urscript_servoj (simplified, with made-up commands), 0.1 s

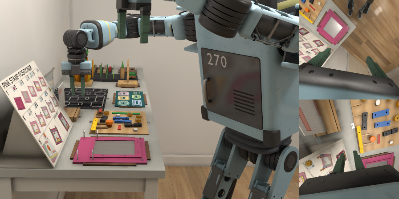R joints 85 78 -80 98 87 -84 -41, 405 -493 969, -3 2 -100, -87 49 4, 26. L joints 112 0 -67 76 95 -114 79, 430 -43 1228, 0 0 -100, 0 100 0, 110. Torso joints 498. Base. Camera 978 879 1325, -54 -81 -25, -84 55 4
right: servoj([1.4841, 1.3653, -1.4043, 1.7101, 1.5213, -1.4747, -0.7119])
right: rq_move(194)
left: servoj([1.9587, 0.0034, -1.1757, 1.3299, 1.6533, -1.9912, 1.3772])
left: rq_move(0)
set_torso([0.498])
set_base([0.000, 0.000, 0.0000])

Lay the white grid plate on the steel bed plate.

right: servoj([1.4926, 1.3834, -1.3724, 1.5662, 1.5383, -1.5151, -0.8745])
set_base([0.000, 0.000, -0.0001])
